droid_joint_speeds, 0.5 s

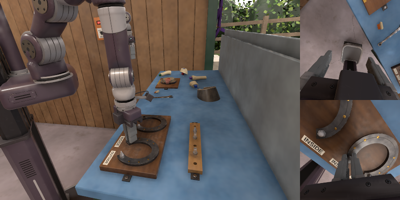R joints 54 43 13 124 68 1 48, 237 -424 43, 0 1 -100, 19 -98 -1, 12. L joints -9 33 7 87 0 53 9, 508 114 238, 0 0 -100, 0 -100 0, 94. Torso joints 819. Base. Camera 73 -873 390, 45 80 -40, 85 -52 -8

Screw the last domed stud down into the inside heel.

[-0.01, 0.12, -0.31, 0.20, -0.18, -0.02, -0.15, 0.67, 0.00, 0.00, 0.00, 0.00, 0.00, 0.00, 0.00, 0.00, 0.000, 0.000, 0.000, 0.000]
